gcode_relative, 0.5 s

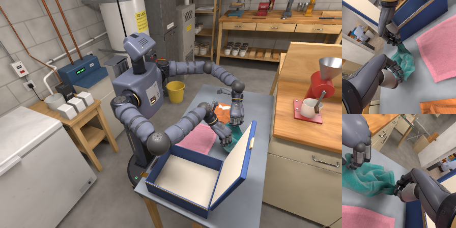R 582 -80 103, 6 -1 -100, 98 -16 6, 0, tips 16 41 123, 21 55 125, 4 56 125, -12 51 122, -28 54 109. L 597 75 100, 5 -3 -100, -19 98 -4, 3, tips 15 -39 123, 21 -57 125, 4 -58 125, -13 -53 122, -28 -55 110. Base. Camera 659 -750 854, -38 66 -64, 90 43 -9

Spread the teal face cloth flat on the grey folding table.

T1 G91 G1 X11.4 Y-5.9 Z37.6 A-0.4 B-1.6 C6.5 S0.3
T2 G91 G1 X6.8 Y-2.8 Z39.5 A0.1 B-2.1 C8.2 S0.0
